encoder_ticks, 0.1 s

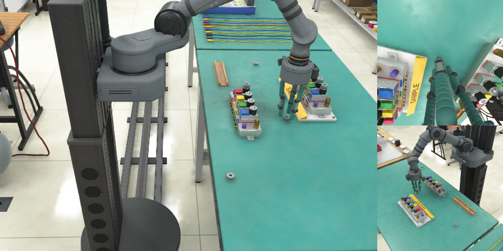R joints -38 50 50 93 -12 44 8, 589 9 31, 0 0 -100, -51 -86 0, 31. Torso joints 801. Base. Camera 165 -1079 759, 5 81 -58, 100 -5 3
1616,2616,2611,3101,1915,2546,2135,31,801,0,0,2048

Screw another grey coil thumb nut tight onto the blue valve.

1617,2615,2617,3097,1916,2542,2136,31,801,0,0,2048
